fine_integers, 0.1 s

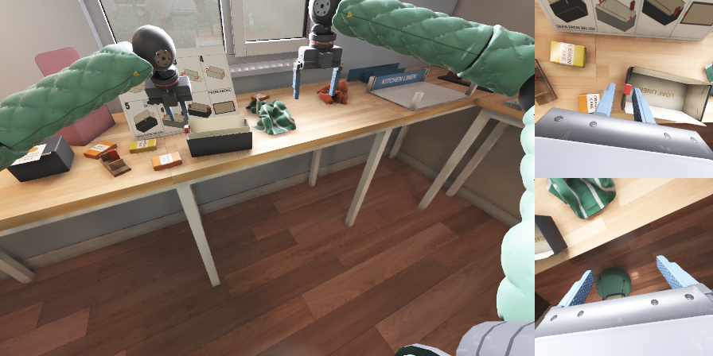R 756 -339 191, 0 0 -100, 0 -100 0, 109. L 833 76 131, 38 -1 -93, -1 -100 0, 31. Base. Camera 146 -25 414, 74 -20 -64, -26 -97 0
75607,-33874,19051,-31378,62,45,10950,83344,7616,13104,30804,-211,6010,3051,0,0,0

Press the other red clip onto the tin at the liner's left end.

75555,-33880,19068,-31379,63,37,10950,83049,10241,14933,30451,-2450,5936,3051,-2,1,2
